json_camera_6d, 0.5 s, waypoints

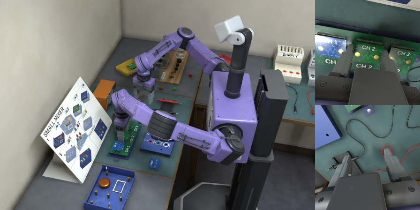R -67 -32 1818, -3 77 64, -89 -31 33, 67. L -159 136 1720, -3 77 64, 24 -62 75, 55. Base. Camera 1246, 3 -77 -64
{"right": {"position": [-0.067, -0.032, 1.818], "rotation": [-0.454, 0.556, -0.696, -0.891, -0.307, 0.335], "gripper": 0.067}, "left": {"position": [-0.159, 0.136, 1.720], "rotation": [-0.971, -0.175, 0.161, 0.235, -0.618, 0.750], "gripper": 0.055}, "base": [0.000, 0.000, 0.000]}

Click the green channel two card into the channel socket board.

{"right": {"position": [-0.070, -0.031, 1.819], "rotation": [-0.454, 0.557, -0.696, -0.891, -0.306, 0.336], "gripper": 0.067}, "left": {"position": [-0.160, 0.151, 1.732], "rotation": [-0.971, -0.171, 0.165, 0.236, -0.617, 0.751], "gripper": 0.044}, "base": [0.000, 0.000, 0.000]}
